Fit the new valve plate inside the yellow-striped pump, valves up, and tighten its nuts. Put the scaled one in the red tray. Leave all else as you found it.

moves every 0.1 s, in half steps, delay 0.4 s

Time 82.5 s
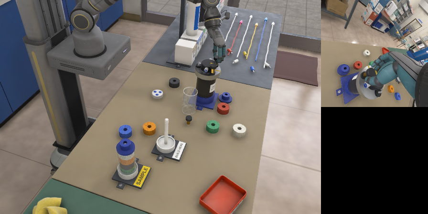C541 R553658503500600501515501401032t513517604i517562605m503562605e470598542

hold
hold
Rt500506500i500496500m500495500
hold
Rm500495500
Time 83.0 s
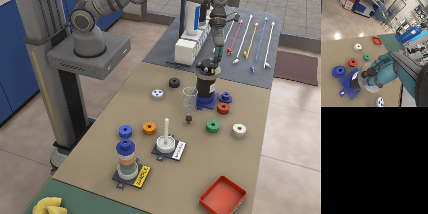C541 R553658503500600500488500401032t513517604i517562605m503562605e476608542

R500498500500498500500t500505500i500496500m500495500
R498498500500496500500t500504500i500496500m500495500
R498498500500494500500t500499500m500495500
R498500500500486500500t500502499i500499500m500499499
R500500500500472500500t500509498i500496499m500498499
R500500500500442500500t501515496i500493498m500497498
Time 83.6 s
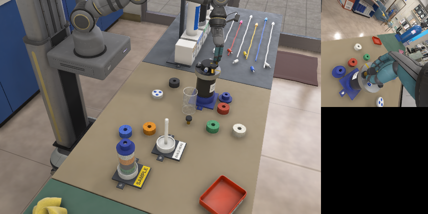C541 R553658503500600500488500401022t513523605i517557605m503556605e476608542

R500498498502410500500t501515495i500492497m500496498
R498498498502388500500t501515495i500491497m500494498e425412470
R498498498500378500500
R498498500500376498500
R498500500500376498500
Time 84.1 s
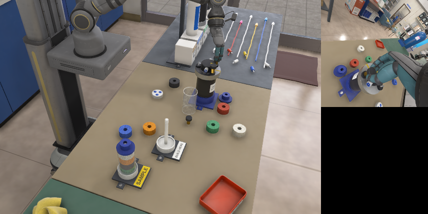C541 R553658503500600500504500400018t513524604i517556605m503554605e473602543

R498500500502376500500
R500500500500376500500
R500500498502376498500
R500498498502376498500
R502496498504376498500
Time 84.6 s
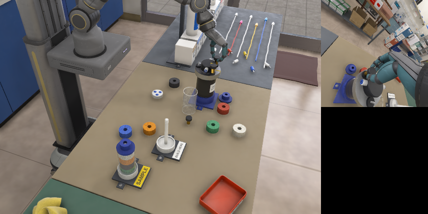C541 R553658504499600500578501437017t513525604i518556605m503554605e458588534

R502496498504378498500
R500498498504390498500
R500498498504410498500
R500498500504442498500
R500500500502470500500
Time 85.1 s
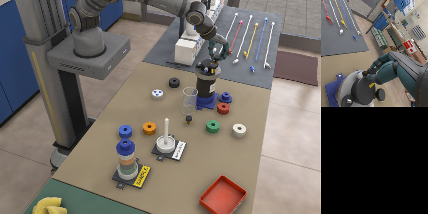C541 R553658503499600499598502521017t513525604i518555605m503554605e453596511

hold
hold
hold
Rt500511497i499494499m501497499
R498498500502504500500t500504499i500498499m500499499
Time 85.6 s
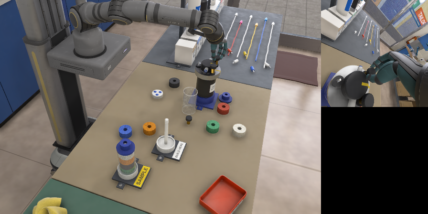C541 R553658503501600500569500572017t514524604i518555605m503553605e463613507

R498500500502506500500t500499500i500501500m500501500
R500500500502512500500t500499500i500501500m500501500
R500498500502528502500t500498500i500502500m500502500e473478489
R500498500500552502500t500498500i500503500m500503500
R498498500500586502500t500496500i500505500m500507500
R498500502500614500500t500495500
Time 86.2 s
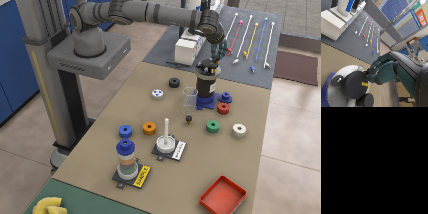C541 R553658503501600500570500572020t514523604i518556605m503554605e463613507

R498502502500632500500t500497500
R498504500500638500500
R498500498500640498500
R500496498498640498500
R502494498498640498500
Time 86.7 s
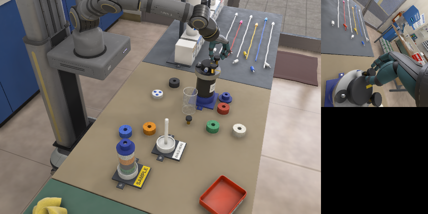C541 R553658504499600500596501527030t513518604i518561605m503560605e454601507

R504492498496642498500
R502492498496642500500
R502494500494638499500
R502498502496622502500
R502500502496598502500
